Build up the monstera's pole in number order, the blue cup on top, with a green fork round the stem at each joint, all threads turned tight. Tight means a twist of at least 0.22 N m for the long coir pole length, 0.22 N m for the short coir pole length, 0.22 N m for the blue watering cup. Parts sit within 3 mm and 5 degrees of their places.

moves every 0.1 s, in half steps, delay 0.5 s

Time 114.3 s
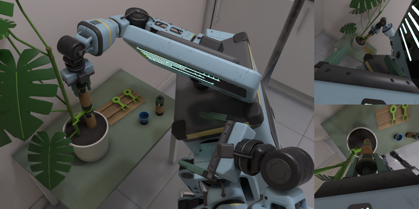C550 R430712443500600500588500548043e481669500 L522637342433547557541459581110e555668258

R500500500498522499513
hold
hold
hold
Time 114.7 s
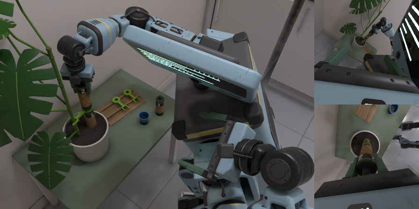C550 R430712443500600500596500472043e482667500 L522637342433547557541459581110e555668258

R501500498500492500500
R501500498500456500500
R500500500502418501500
R499500502502400501500
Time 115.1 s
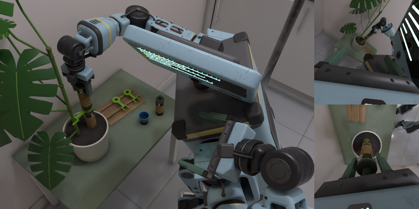C550 R430712443500600500590500455056e482667500 L522637342433547557541459581110e555668258

R500500500500398500500
R500500500500396500500
R500500500499396502500
R500500500499398502500
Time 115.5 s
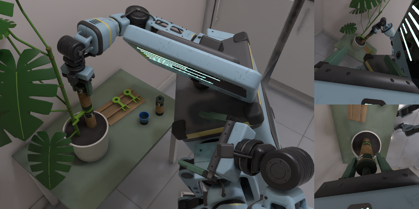C550 R430712443500600500597500477056e482667500 L522637342433547557541459581110e555668258

R500500500502396501500
R500500500502396501500
R500500500500396500500e502496501
R500500500500396500500
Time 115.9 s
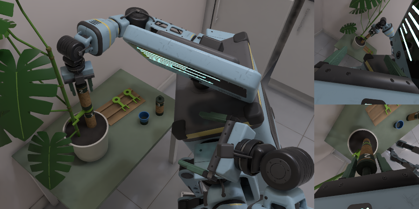C550 R430712443500600500585500552056e481669500 L522637342433547557541459581110e555668258

R500500500499404502500
R500502500499440502500
hold
R500500500500498500500
